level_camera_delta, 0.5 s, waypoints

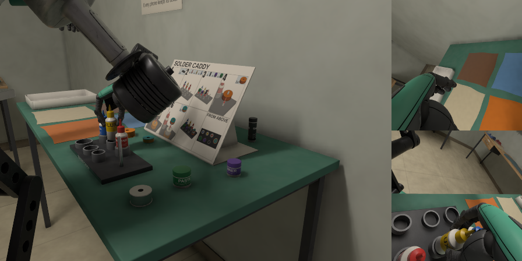R -256 236 819, -2 100 0, -99 -2 15, 27, tips 15 25 124, 24 67 126, 6 66 125, -10 43 56, -22 42 51. L -459 -45 1079, 0 100 1, -3 1 -100, 96, tips 15 12 123, 21 -106 124, 4 -106 125, -13 -107 122, -28 -104 102. Base. Camera 334, 0 30 95, 100 0 0

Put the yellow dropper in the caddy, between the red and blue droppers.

R500504503497500501485t502515496i499491498m500494498r500500500l501499500 L500500500500500500500 B500500500
